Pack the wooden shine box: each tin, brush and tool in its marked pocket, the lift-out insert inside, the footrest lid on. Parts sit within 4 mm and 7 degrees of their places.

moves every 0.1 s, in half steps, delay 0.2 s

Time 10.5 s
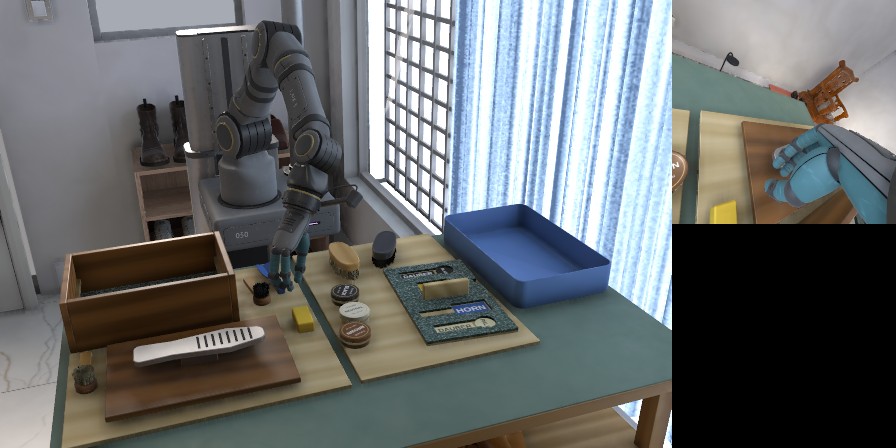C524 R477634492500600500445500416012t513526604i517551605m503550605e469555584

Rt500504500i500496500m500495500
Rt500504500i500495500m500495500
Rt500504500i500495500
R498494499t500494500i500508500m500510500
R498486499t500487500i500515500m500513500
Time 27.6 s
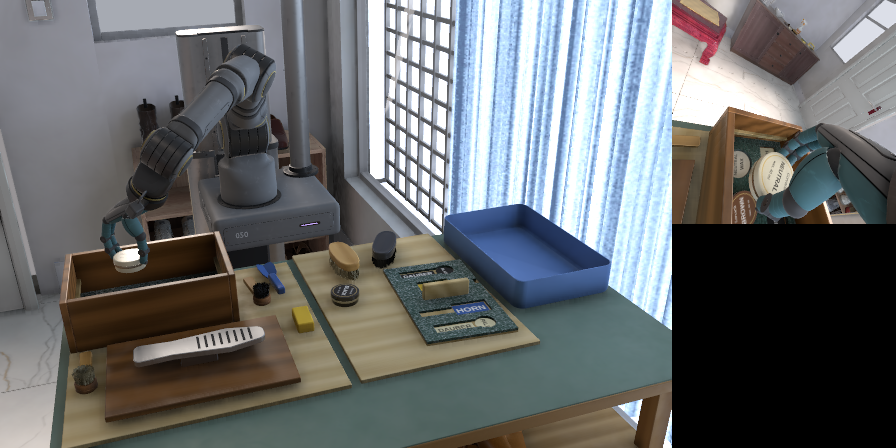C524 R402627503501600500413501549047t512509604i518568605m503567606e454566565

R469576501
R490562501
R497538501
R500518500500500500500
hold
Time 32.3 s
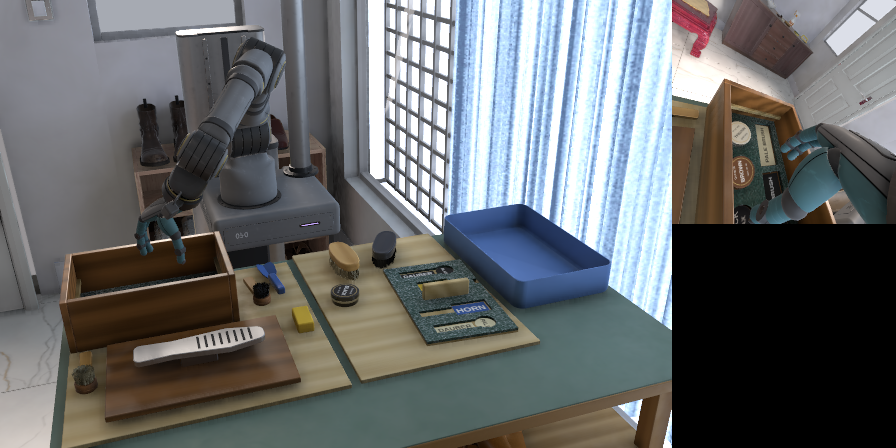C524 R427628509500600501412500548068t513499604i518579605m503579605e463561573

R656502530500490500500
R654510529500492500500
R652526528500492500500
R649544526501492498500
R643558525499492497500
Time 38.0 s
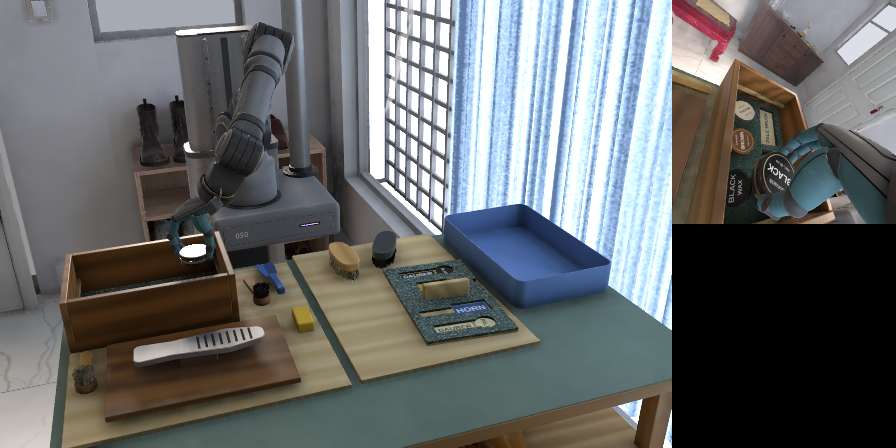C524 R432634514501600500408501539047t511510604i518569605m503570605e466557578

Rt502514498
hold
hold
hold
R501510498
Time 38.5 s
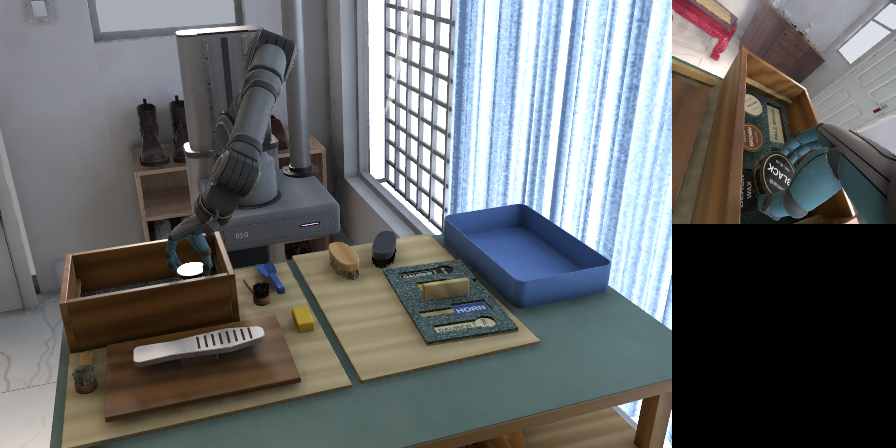C524 R431640514501600500408501539047t512510604i518569605m503570605e467559576

R501524498499500502500
R504546498
R504562498
R503566499
R500558500
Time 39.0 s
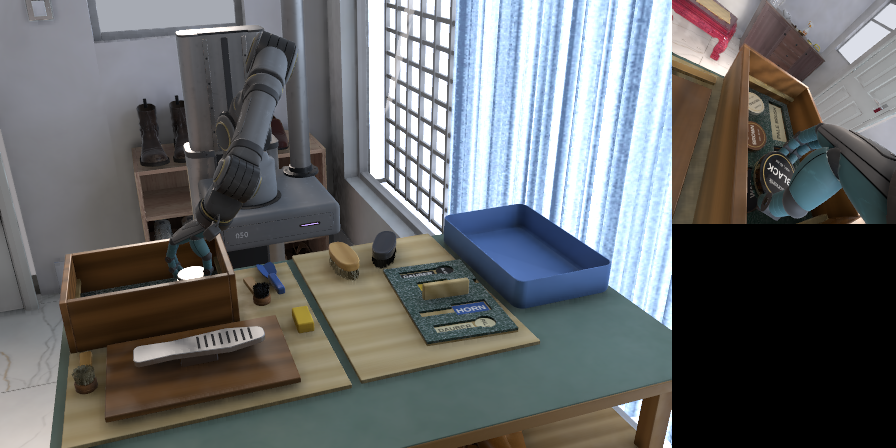C524 R431644514500600500408500539047t512510604i518569605m503570605e468561575

R498546499
R498534499t501511499i499493499m500496499
R500522500t500504500i500497500m500499500
R500512500t500499500i500501500m500501500
Rt500499500i500501500m500501500
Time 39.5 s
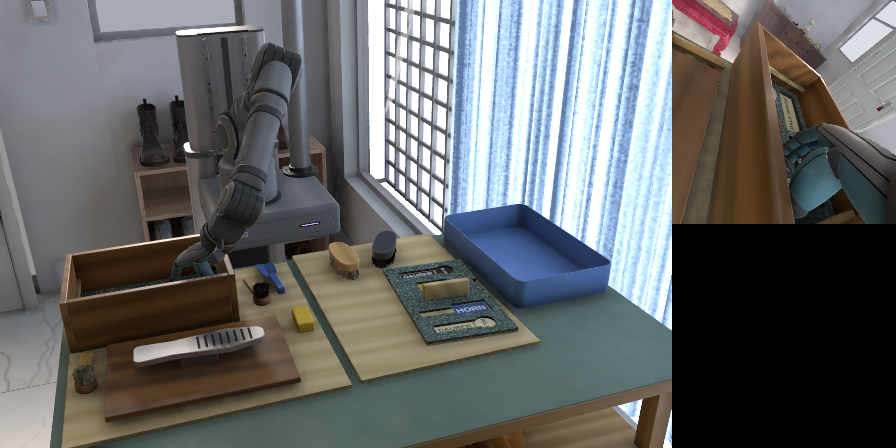C524 R431654514500600499408500539047t512510604i518569605m503570605e469565571

Rt500498500i500502500m500502500
Rt500498500i500502500m500503500
Rt500494500i500506500m500506500
Rt501491500i500508500m500508500
Rt501493500m500506500
hold
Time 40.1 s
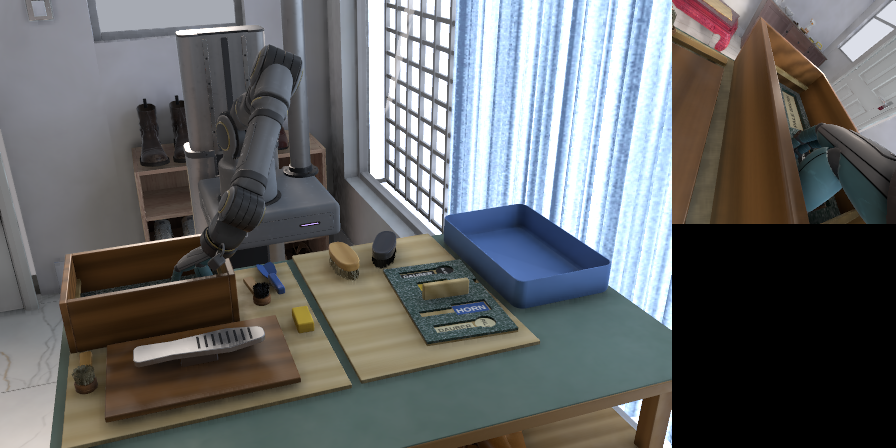C524 R431655514500600499408500539060t512503604i518576605m503576605e469565571

R498494499
R497480501
R497456501
R499424502
R503394502t500502500i499498500
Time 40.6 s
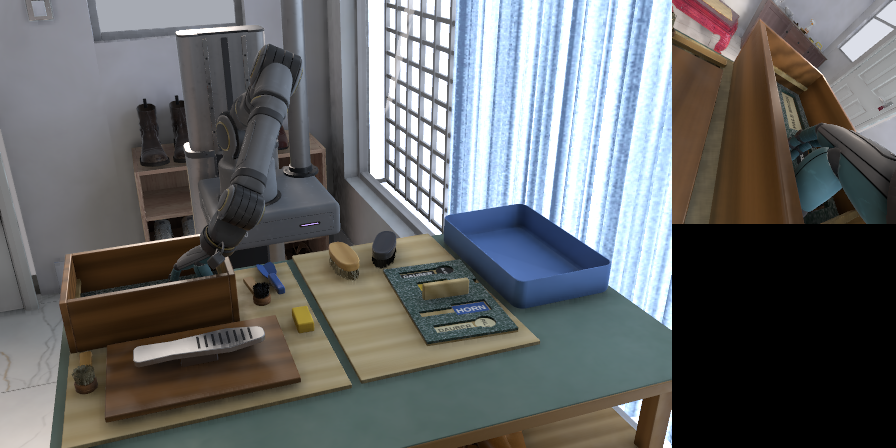C524 R431653514500600499408500539067t513500604i518579605m503579605e469564572

R509372505500498500500t500507501i499495501m501498500
R529378517499492497500t500503500i500497500
R562404536499482497500t500504500i500498500
R592438556499472495500t500507500i500495500m500497500
R613468568500464493500t500499500i500501500m500498500
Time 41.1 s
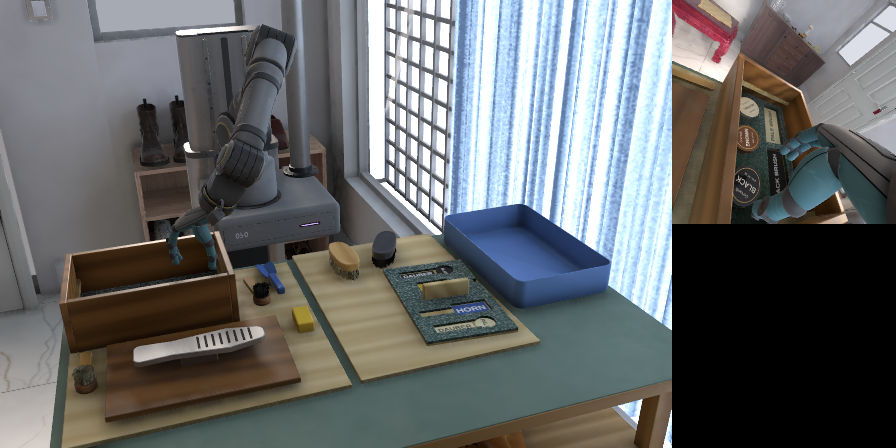C524 R435632516501600499406501535060t513504605i518575605m504578605e466555582

R624488574500460493500
R627504576501460491500
R628518574501460491500i500501500
R625532572501462491500
R623542571501462491500
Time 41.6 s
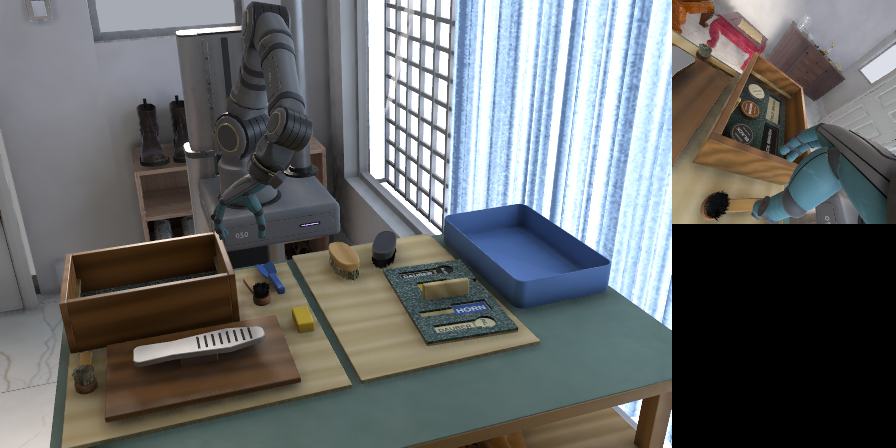C524 R458629529506600498401506511060t513503605i518576605m504576605e463546598

R620550572501462491500
R620554572503462490500
R620556572503462490500
R616552567503464490500
R605548561502468492500
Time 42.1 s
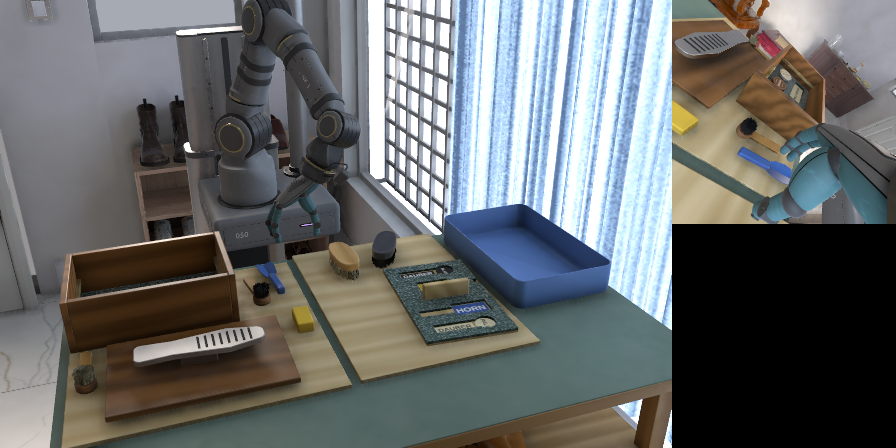C524 R482638543511599501402511486060t513503605i518576606m504576605e465546603

R585540549501474494500
R562532536501480494500
R540520523
hold
R509504505
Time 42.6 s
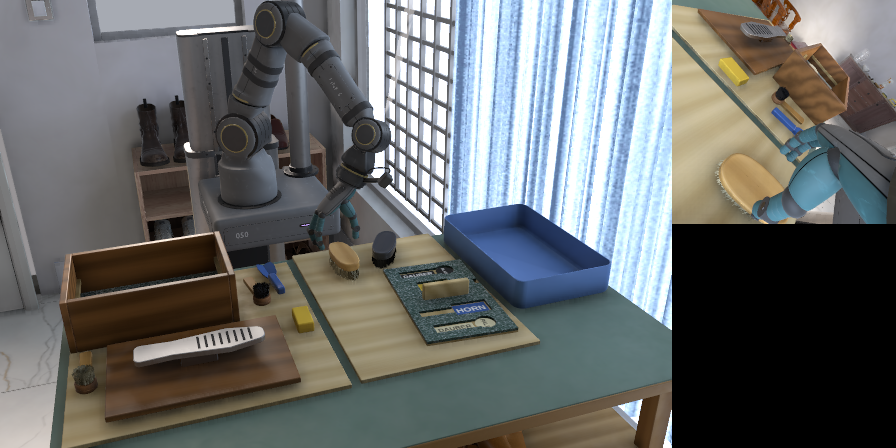C524 R498645553514599504406515470061t513503605i518576606m504576605e470547604

hold
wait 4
R497500498
hold
hold
R498498496
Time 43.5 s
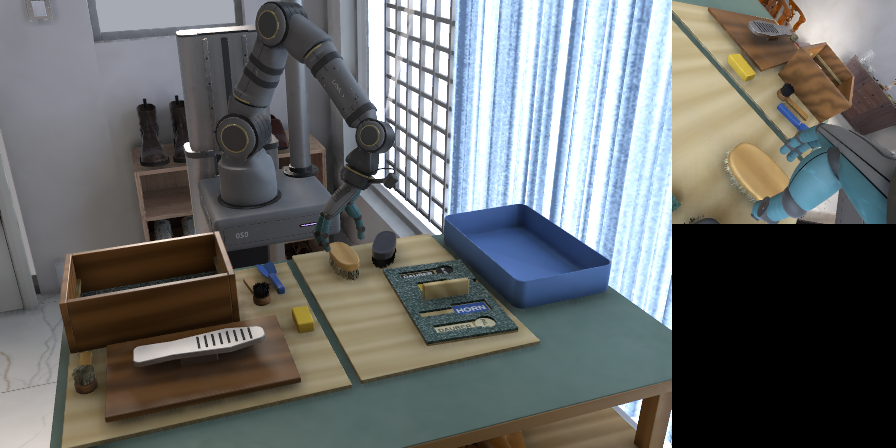C524 R499646553515599504406516469061t513503605i518576606m504576605e471548604

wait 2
R498500499
hold
R498504499500498500500
R498512499
R498526499502498501500
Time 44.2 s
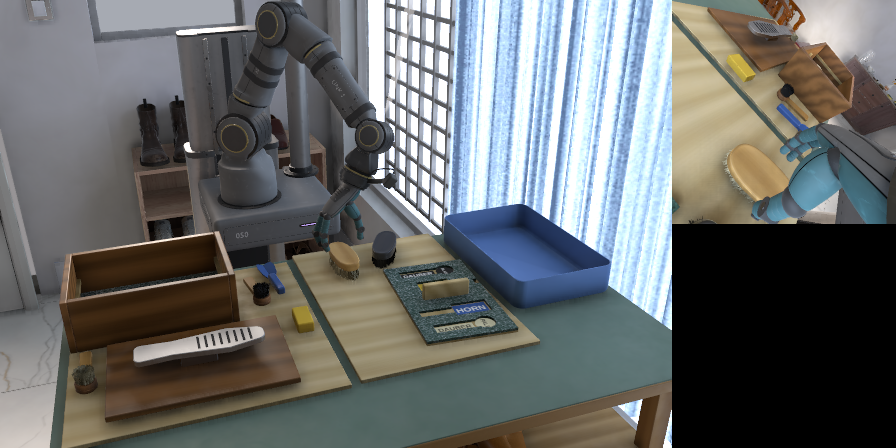C524 R499646553515599504406516469061t513503605i518576606m504576605e471548604

R498540499502498501500
R498544499t500504500i500496500m500495500
R498538499
R498528499i500496500m500495500
Rt500504500i500496500m500495500
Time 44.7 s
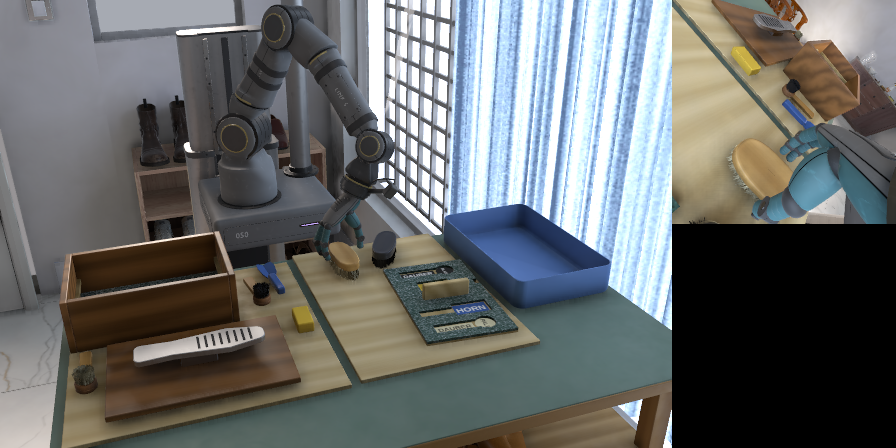C524 R499653553514599505407515468055t513505605i518573606m504573605e474550603

Ri500496500m500495500
Rt500504500i500496500m500495500
Rt500504500i500495500m500495500
Rt500499500i500495500m500499500
Ri500495500
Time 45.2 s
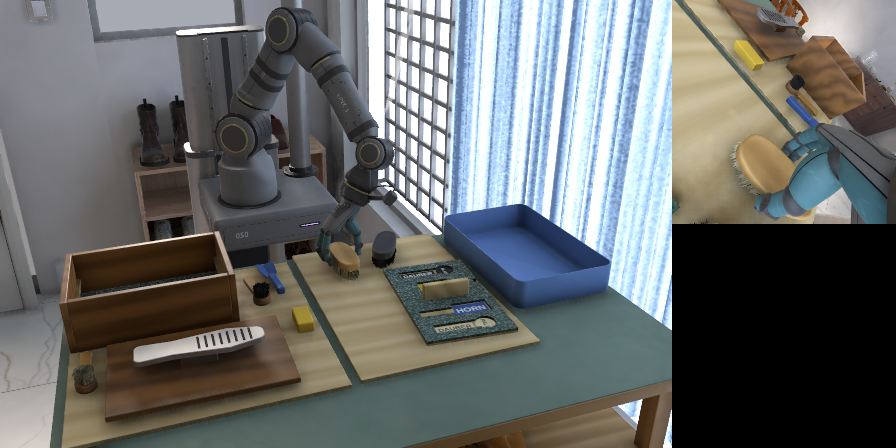C524 R499655553514599505407515468046t513509605i518568606m504567606e476550602

Rt500503500i500499500m500499500
Rt500510499i500497499m500497499
Rt501516498i500494499m500495499
Ri500492499
R498492499t501515498i500490499m500493499
R498478499
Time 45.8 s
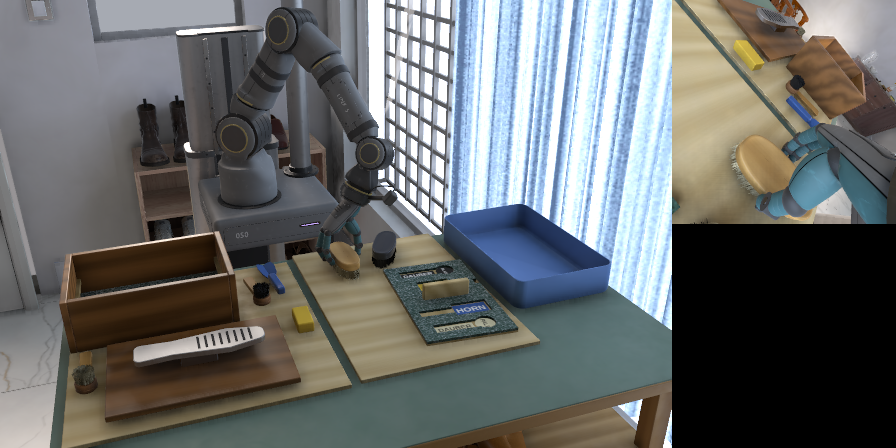C524 R499655553514599505407515468043t513510604i518566605m504566605e476550602

R484460495500494500500
R459442488500484500500
R430430478500470500500
R401426471500460500500
R384426465500452500500
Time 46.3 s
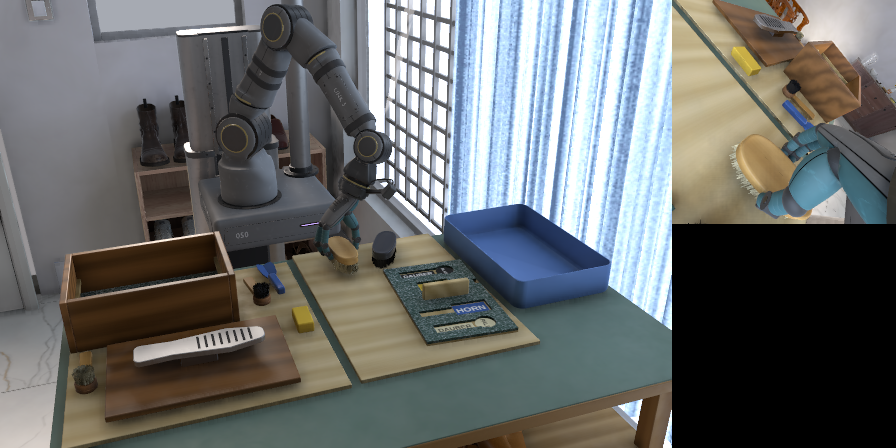C524 R496649552514599506408515464043t513511604i518566605m504566606e468547604

R376428463500448500500
R372430462500446500500
R373430461500446500500
R372432462500446500500
R372434462499446502500
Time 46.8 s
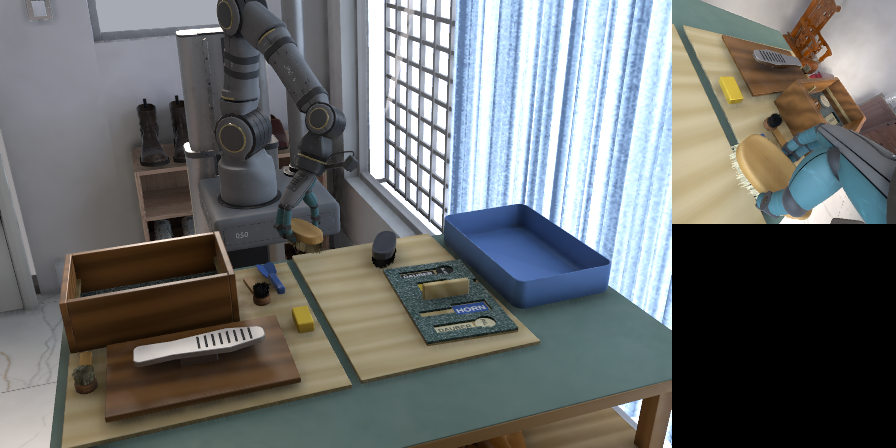C524 R474635546513599510424516437043t513511604i518566605m504566606e442541612

R372444462499446502500
R372460462501446503500
R373478461501446503500e426528536
R373490461499446502500e430528524
R371496460499446502500e428532516
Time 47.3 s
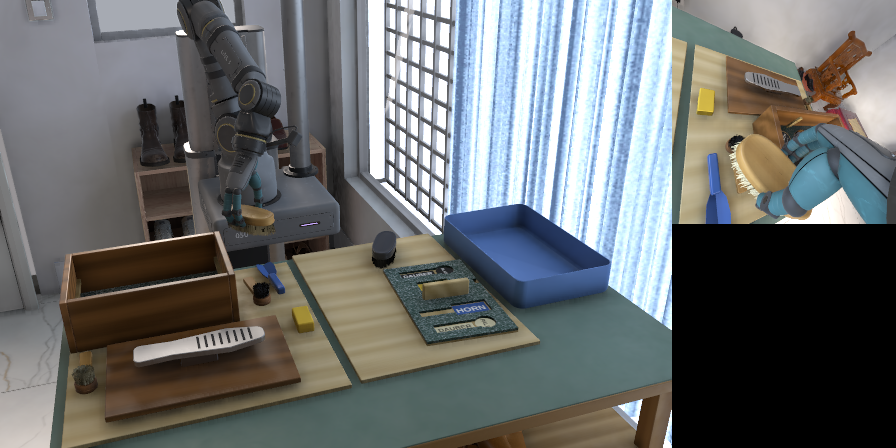C524 R450624539508599514451516414043t513511604i518566605m504566606e423545622

R371498460499446502500e426538508
R372498462499446502500e418546501
R372500462499446502500e411558494
R372500462499446502500e405568489
R372502462499446502500e405580480
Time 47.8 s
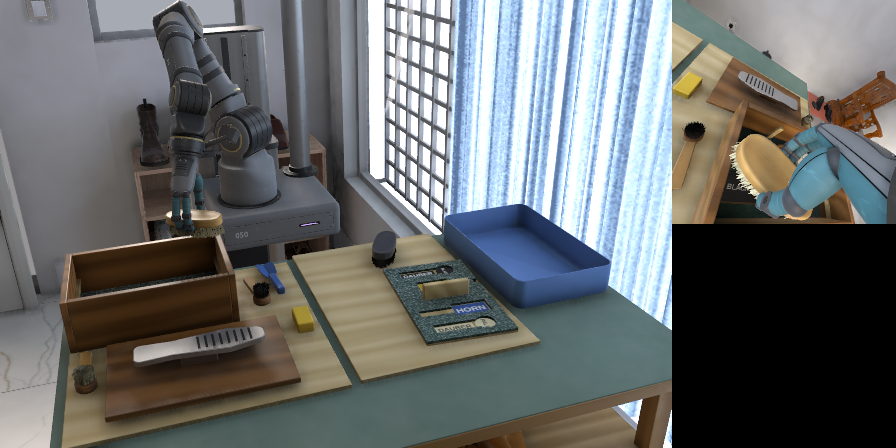C524 R425623531503599515484516403043t513511604i518566605m504566606e408553624

R373508461501446503500e411586474
R374518462501446503500
R392542467502454501500
R423570478500466500500
R456582488
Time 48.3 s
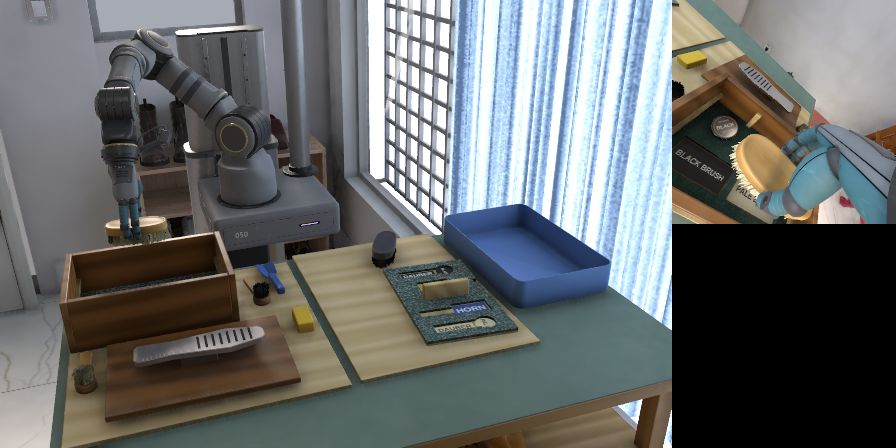C524 R401623524497599515519516403043t513511604i518566605m504566606e391569619

R481572493499490502500
R495548497
R499526497
hold
hold
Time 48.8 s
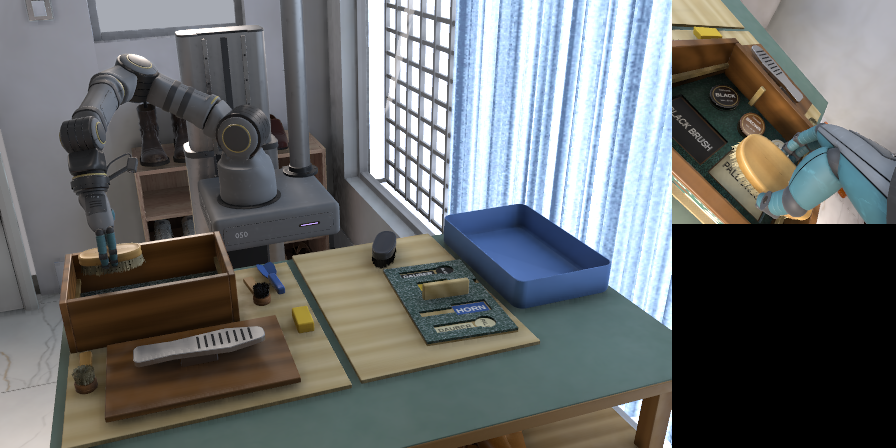C524 R393636522496599515530516406043t513511604i518566605m504566606e387576616

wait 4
R503500499
hold
hold
hold
R501512498503500502500
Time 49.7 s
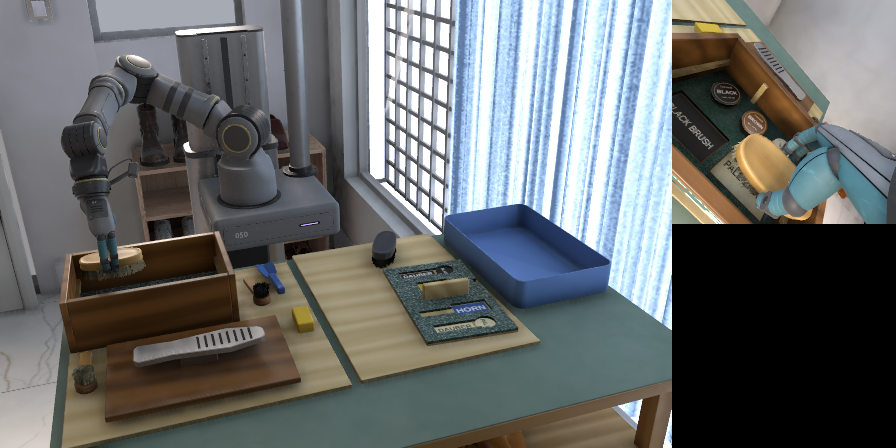C524 R393637522495599515530515406043t513511604i518566605m504566606e387576616

R501528498508500502500
R502552497513498505500
R500566496517498507500
R502564497517498507500
R502552497
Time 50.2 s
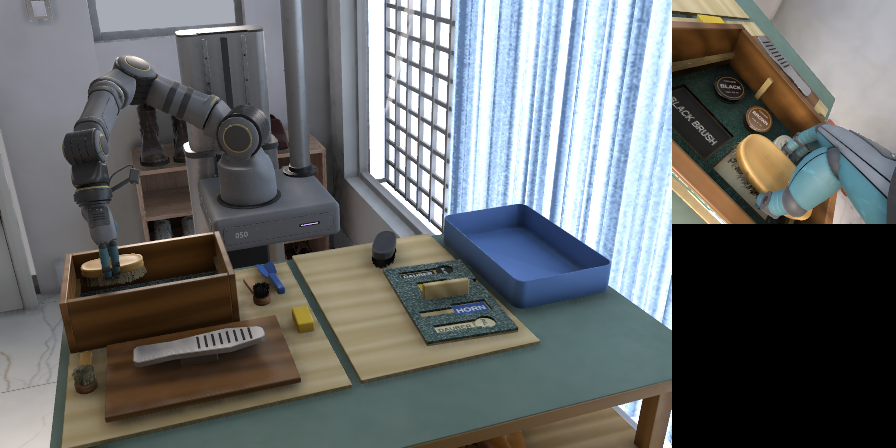C524 R393643522493598520530521407043t513511604i518566605m504566606e387576613

R503536495
R502524492500500500500
R501516498489500496500e488520516
R497512505479500492500t500511499i499493499m500495499
R497508510479500492500t500504500i500498500m500498500
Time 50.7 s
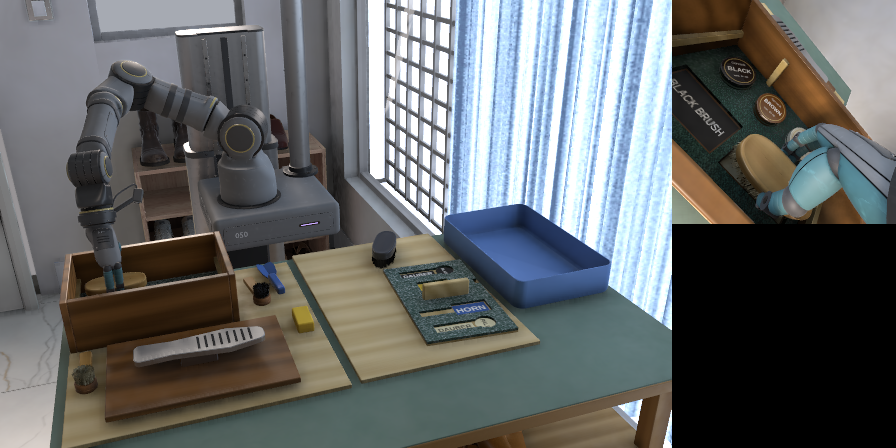C524 R393651521491597523530525408043t513511604i518566605m504566606e386578609

R498504508482500494500t500499500i500501500m500501500
Rt500499500i500501500
Rt500498500i500502500m500502500
Rt500498500i500502500m500503500
Rt500495500i500506500m500506500
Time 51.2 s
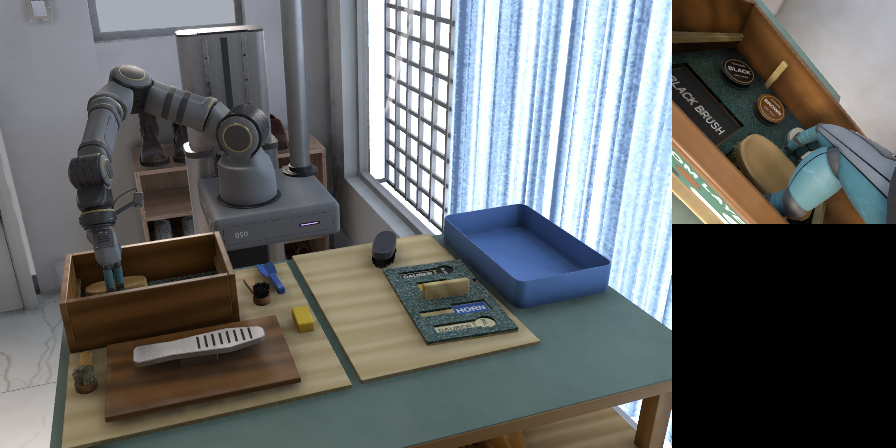C524 R393652522495599513531514406047t513508605i518567606m504567606e384581615

Rt500497500i500505500
Rt500499500
hold
R500488500
R500470500
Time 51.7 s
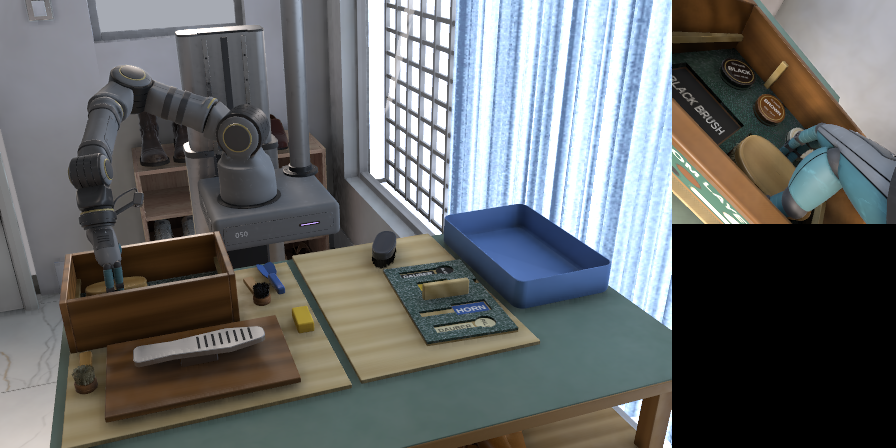C524 R393652522495599513531514406055t513505605i518573606m504573606e384581615

R500436500
R504404500t500497500i500503500m500503500
R522386506500496500500
R548384514501490498500i500503500
R584410526501480498500e519470523
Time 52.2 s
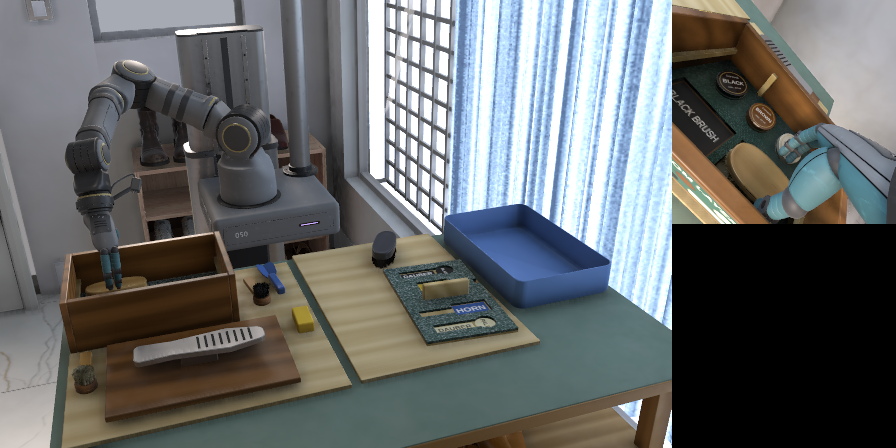C524 R393640523495599513531514406059t513504605i518575606m504575606e386577617

R615442537504472498500e515478522
R636470544504468498500e511486520
R646484548504466498500e508488514
R648490549504466498500
R649492550503464495500
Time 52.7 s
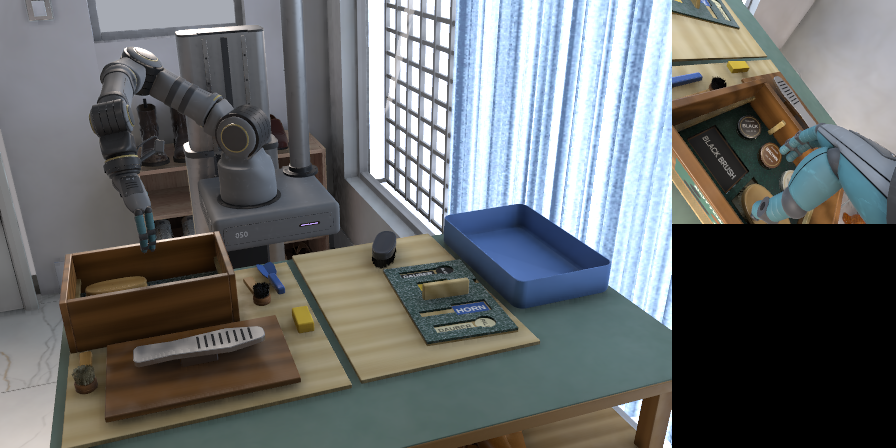C524 R413628529494599513546514412061t513503605i518576606m504576606e389572621

R649498550503464495500
R649504550503464495500e505490475
R649514550504466498500e508488463
R648522549504466498500
R648528549504466498500
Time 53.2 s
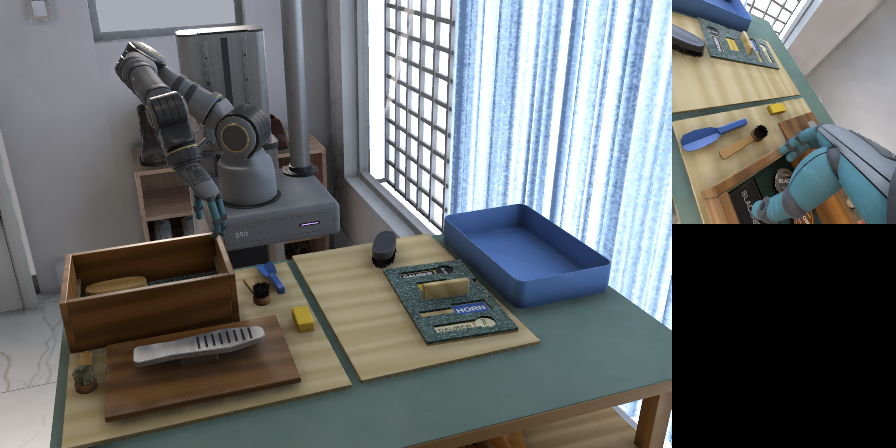C524 R442628539492599513565515426061t513503605i518576606m504576606e391569619

R646532548505466496500
R646534548505466496500e532472417
R646534548505466496500e542470409
R646534548504466498500e556468400
R646534548504466498500
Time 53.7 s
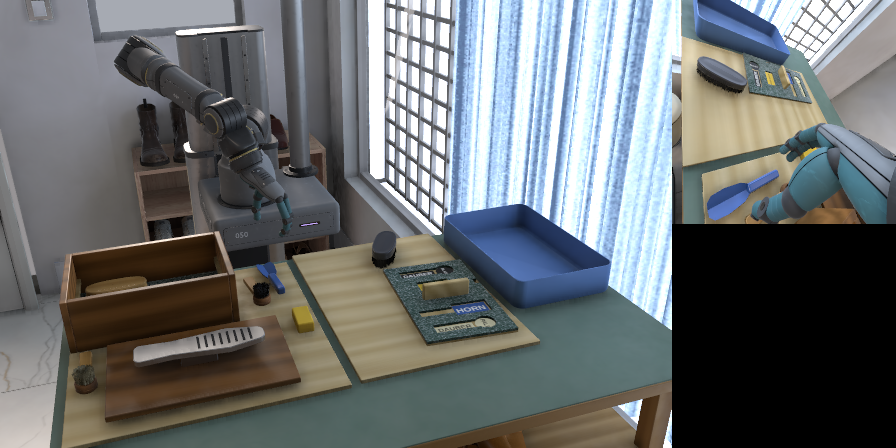C524 R470633548491599514580516443061t513503605i518576606m504576606e396564606

R646534548504466498500
R646534548504466498500
R646534548504466498500
R644532547502466497500e618490409
R634530543502468497500
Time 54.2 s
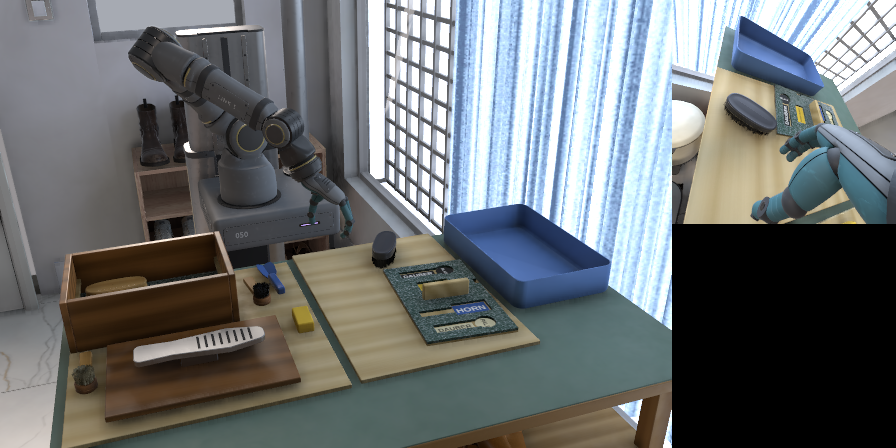C524 R497640557488598515591517463061t513503605i518576606m504576606e413557586

R620528537502472497500
R592524528501478498500
R564518521501486498500
R537512512
R518506506500496500500
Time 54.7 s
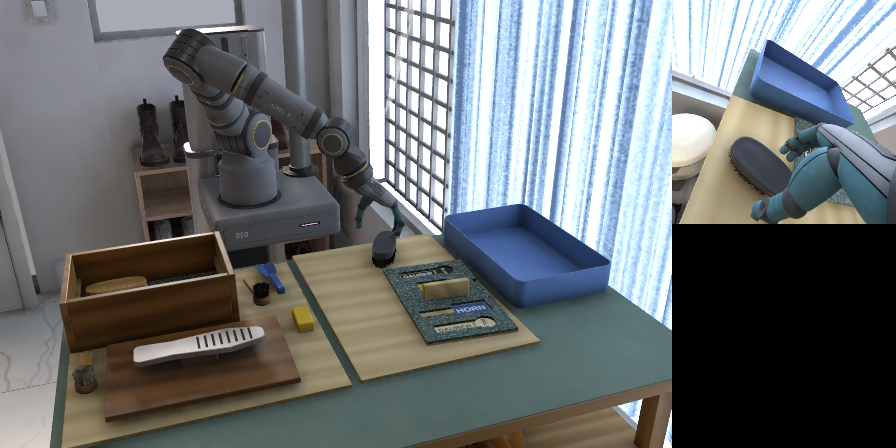C524 R519645564486598514597516480061t513503605i518576606m504576606e431558574

hold
hold
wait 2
R498508499
R497518498499500497500
R497532498
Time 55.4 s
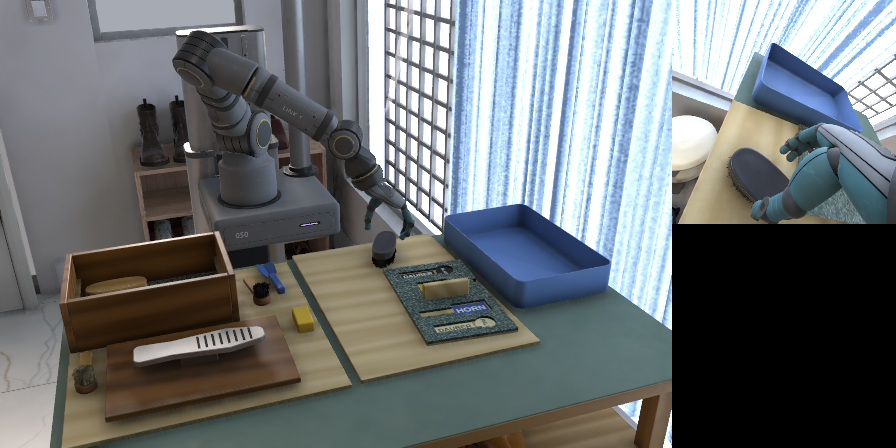C524 R521646565486598513597516481061t513503605i518576606m504576606e434558572

R497540498t500503500i500498500m500498500
R498540499t500505500i500496500m500495500
R498532499
R498520499t500505500i500496500m500495500
Rt500504500i500496500m500495500
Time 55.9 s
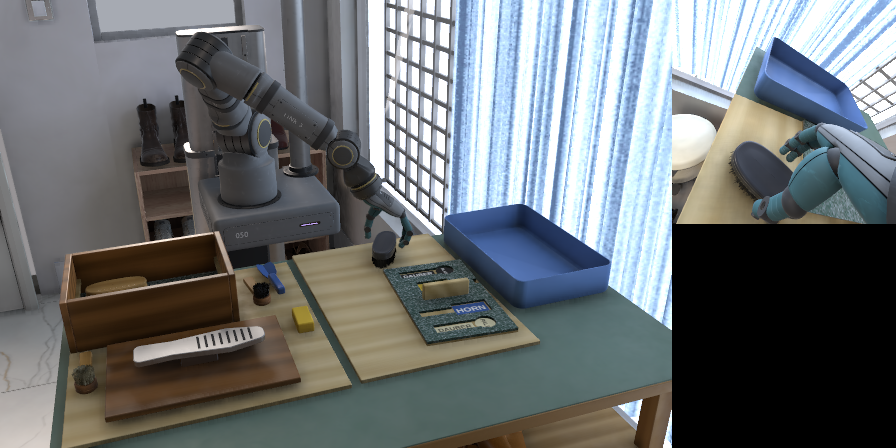C524 R521653565487598513597515481055t513506605i518574606m504573606e437559571

Rt500504500i500496500m500494500
Rt500504500i500496500m500494500
Rt500499500i500496500m500499499
Ri500495500
Ri500495500
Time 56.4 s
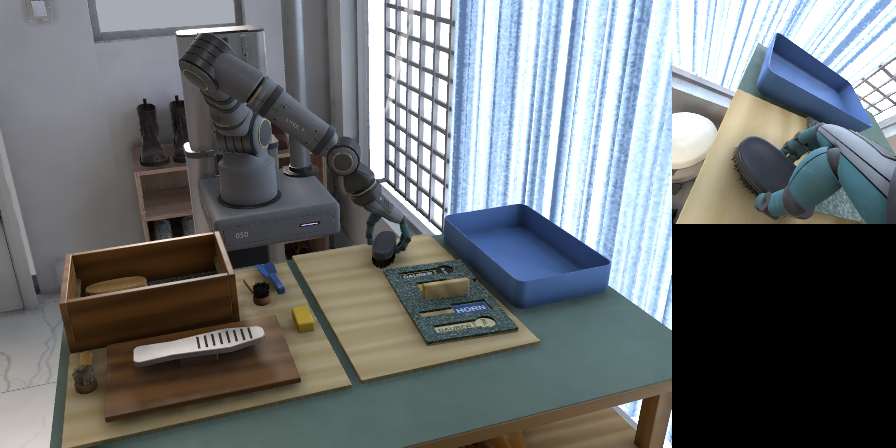C524 R521654565487598513597515481046t513509605i518568606m504567606e437559571

Rt500505500i500498500m500498500
Rt500511499i500496499m500496499
Rt501517498i499494498m500494499
R500498500t501515498i499492498
R500488500t501515498i500491499m500494499
R497474498
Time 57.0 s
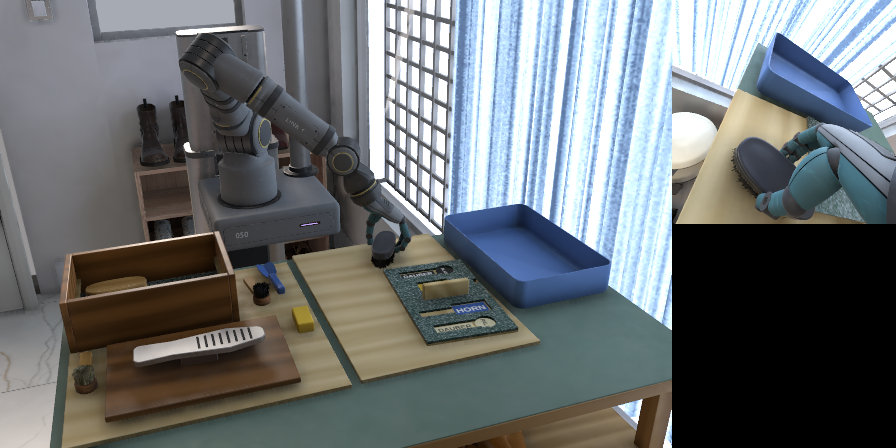C524 R521654565487598513597515481043t513510604i518566605m504566605e437559571

R474456489500508500500
R448444482500516500500
R416438470500526500500
R392440463500532500500
R376442458500538500500e382496584
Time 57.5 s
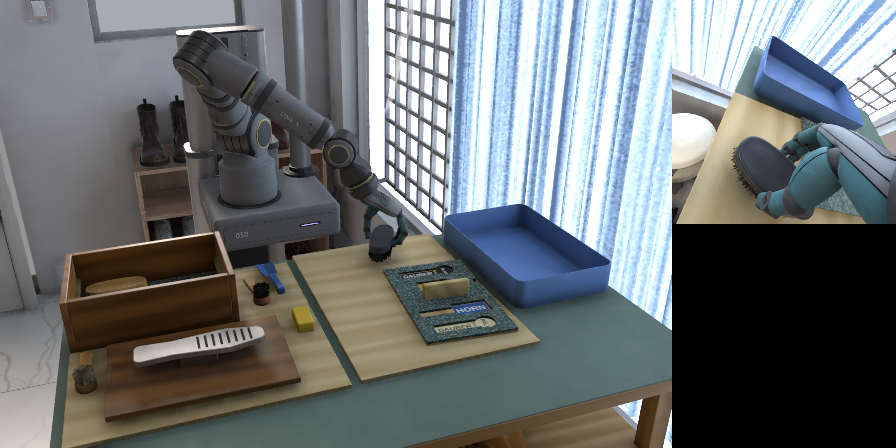C524 R517648563488598513596515477043t513511604i518566605m504566605e429557576

R368444456502540501500e382506591
R365446454502542501500e388518597
R366444452502542501500e400524601
R366444452500542500500e410530603
R365444454499540502500e425532602
